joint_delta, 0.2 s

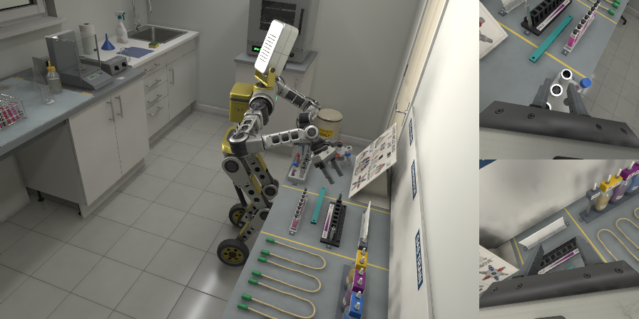R joints 102 100 -86 113 -116 73 44, 419 -546 1050, 61 -35 -71, -50 -87 0, 64. L joints 63 5 -82 111 -132 65 26, 306 -191 898, 15 -67 -73, -98 -21 0, 33. Torso joints 370. Base. Camera 210 -1793 1886, -12 83 -55, 98 19 6

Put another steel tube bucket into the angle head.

L495502496496495494497500 B500500500
